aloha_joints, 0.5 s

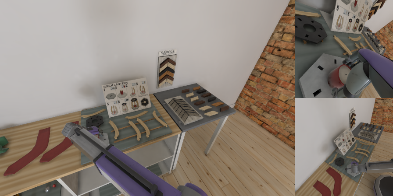R joints -27 83 199 -36 -86 95, 707 211 87, -2 0 -100, 42 -91 -1, 71, tips 15 5 122, 22 90 123, 4 90 123, -12 90 119, -28 91 104. Torso joints 695. Base. Head -27 37. Camera 34 132 869, 71 -37 -60, -46 -89 0
[-0.468, 1.446, 0.199, -0.634, -1.508, 1.662, 0.76, 0.015, 0.005, 0.122, 0.022, 0.090, 0.123, 0.004, 0.090, 0.123, -0.012, 0.090, 0.119, -0.028, 0.091, 0.104, 0.695, 0.000, 0.000, 0.000, -0.476, 0.645]

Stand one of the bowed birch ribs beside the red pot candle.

[-0.470, 1.564, 0.195, -0.638, -1.610, 1.590, 0.76, 0.015, 0.005, 0.122, 0.021, 0.090, 0.123, 0.004, 0.090, 0.123, -0.012, 0.091, 0.119, -0.028, 0.091, 0.103, 0.695, 0.000, 0.000, 0.000, -0.476, 0.645]
